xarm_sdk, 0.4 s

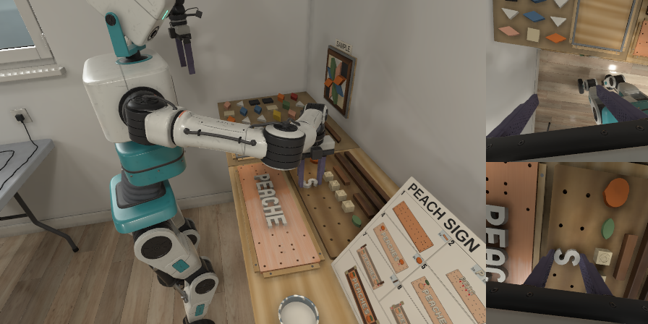R 512 -253 14, 0 0 -100, 96 -29 0, 54. L 290 340 321, 0 0 -100, 0 -100 0, 128. Base. Camera 26 -865 635, 30 77 -56, 91 -42 -8
right.set_servo_cartesian([511.9, -253.0, 14.4, -179.9, 0.0, 73.1])
right.set_gripper_position(361)
left.set_servo_cartesian([289.5, 340.3, 320.9, 180.0, 0.0, 0.0])
left.set_gripper_position(850)
base.move(0.0, 0.0, 0.0)

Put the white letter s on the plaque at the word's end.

right.set_servo_cartesian([508.4, -255.5, 37.7, -179.9, 0.0, 73.1])
right.set_gripper_position(284)
